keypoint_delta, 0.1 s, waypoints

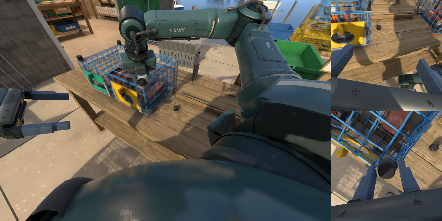R -99 268 410, -8 95 29, 96 0 26, 37. L -274 226 208, 77 44 46, 51 2 -86, 110. Base. Head -38 48. Camera 497, 0 74 67, 100 0 0

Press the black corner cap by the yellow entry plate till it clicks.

R499484501502501498502500498 B500500500 E502499
